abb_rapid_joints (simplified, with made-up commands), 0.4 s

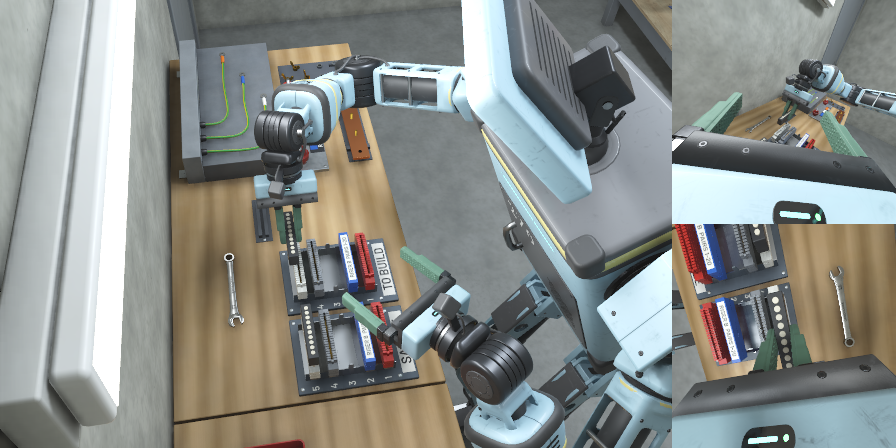R joints 81 51 -49 108 -92 89 -32, 488 -218 122, 6 40 -91, 99 -15 0, 18. L joints 56 27 -18 140 -115 60 3, 419 51 320, 43 -90 -7, -90 -43 -1, 110. Torso joints 437. Base. Camera 653 556 1122, -20 -60 -77, -95 31 0
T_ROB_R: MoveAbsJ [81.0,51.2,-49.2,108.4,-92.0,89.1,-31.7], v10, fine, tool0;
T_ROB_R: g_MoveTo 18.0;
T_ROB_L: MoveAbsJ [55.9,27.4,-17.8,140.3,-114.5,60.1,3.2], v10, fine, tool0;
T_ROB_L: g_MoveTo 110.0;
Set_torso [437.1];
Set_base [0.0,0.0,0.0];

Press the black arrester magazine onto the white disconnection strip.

T_ROB_R: MoveAbsJ [79.9,48.6,-50.9,110.0,-94.8,87.6,-28.4], v80, fine, tool0;
T_ROB_R: g_MoveTo 0.3;
T_ROB_L: MoveAbsJ [55.8,27.5,-17.7,140.3,-114.5,60.0,3.1], v10, fine, tool0;
Set_base [-0.1,0.1,0.0];
